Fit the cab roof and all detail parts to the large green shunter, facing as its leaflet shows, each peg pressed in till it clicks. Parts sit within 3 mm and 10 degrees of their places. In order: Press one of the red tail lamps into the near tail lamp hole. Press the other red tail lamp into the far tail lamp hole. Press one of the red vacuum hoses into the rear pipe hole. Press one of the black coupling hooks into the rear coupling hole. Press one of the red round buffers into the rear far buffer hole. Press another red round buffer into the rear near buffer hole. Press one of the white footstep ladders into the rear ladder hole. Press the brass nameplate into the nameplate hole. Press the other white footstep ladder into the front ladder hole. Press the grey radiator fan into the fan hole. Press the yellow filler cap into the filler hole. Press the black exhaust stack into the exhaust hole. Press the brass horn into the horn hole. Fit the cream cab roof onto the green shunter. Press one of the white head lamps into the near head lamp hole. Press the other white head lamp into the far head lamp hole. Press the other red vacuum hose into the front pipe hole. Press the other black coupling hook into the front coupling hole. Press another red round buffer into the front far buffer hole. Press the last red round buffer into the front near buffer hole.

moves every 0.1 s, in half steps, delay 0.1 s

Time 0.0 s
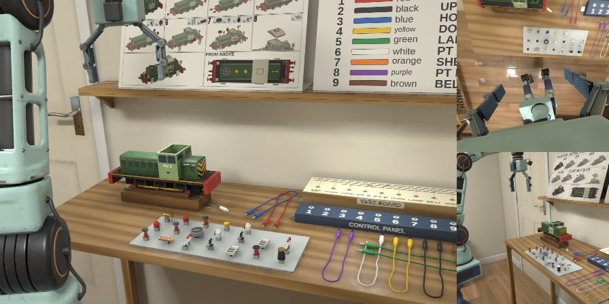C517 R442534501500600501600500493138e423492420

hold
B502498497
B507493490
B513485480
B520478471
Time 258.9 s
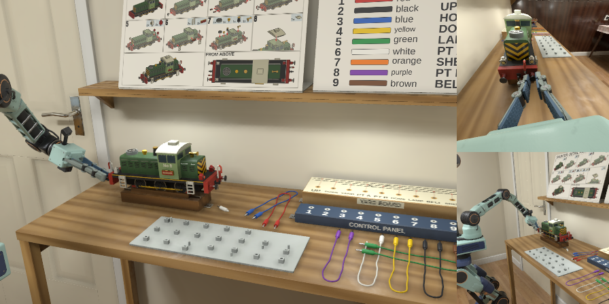C517 R393621592583534456463475410015e338545553

R504502499
R501502499
R500502500
hold
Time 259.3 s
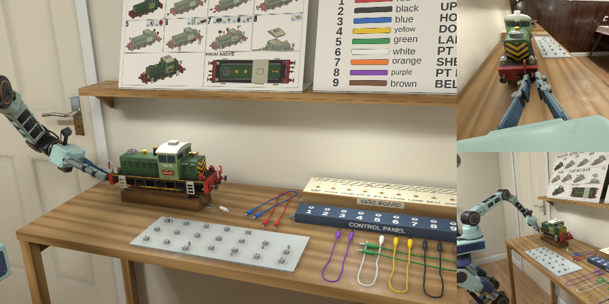C517 R393621592583533456463475411015e338546553

hold
R500502500
R499502501
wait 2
R496502501500500500510
hold
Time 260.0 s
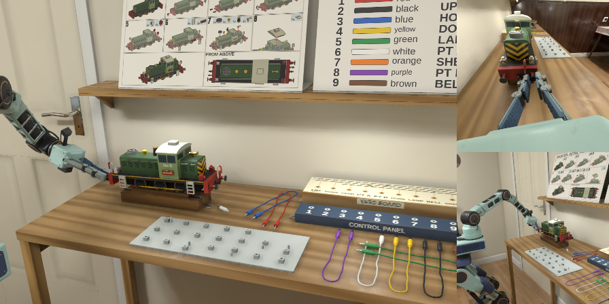C517 R393621592583533456462475411015e338546553

hold
hold
R494498503
R484500507e500506503
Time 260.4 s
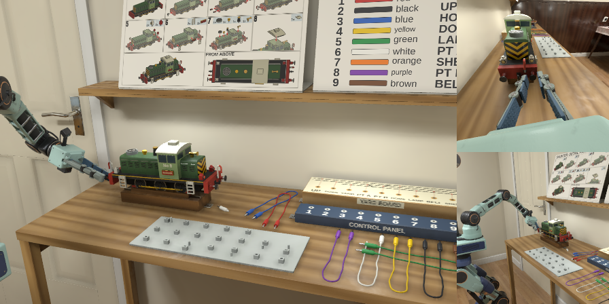C517 R392621593583533456462475411025e337546553

R476488503
R476466492
R478446479500500500520
R487436471
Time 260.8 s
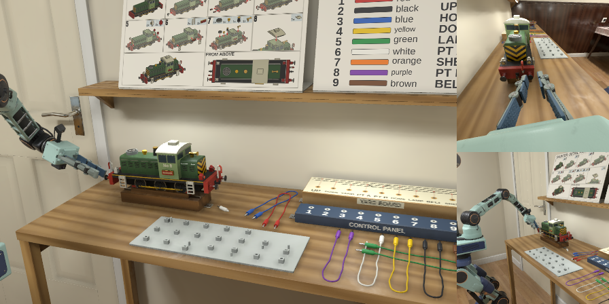C517 R387616592584533456463475411025e336544553

R495440472
R498450474
R499468482
R500484492
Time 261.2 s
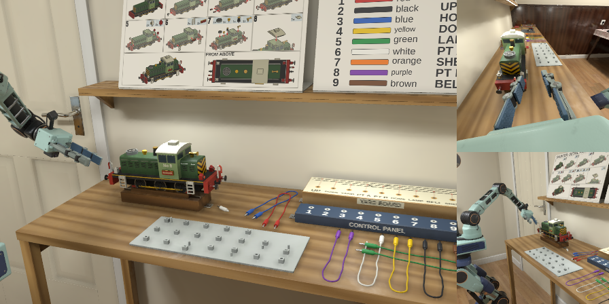C517 R386605586584533456463475410045e336532546

hold
hold
hold
hold
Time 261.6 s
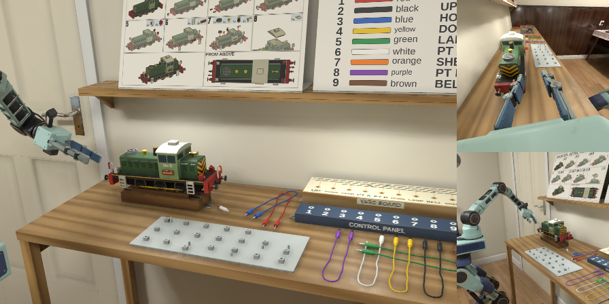C517 R386604586583533456462475411045e336531545

hold
hold
hold
hold
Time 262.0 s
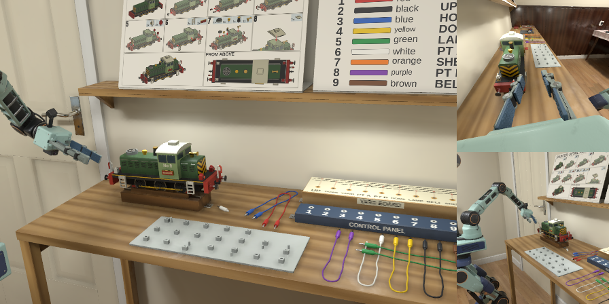C517 R386604586583533456462475411045e336531545

hold
hold
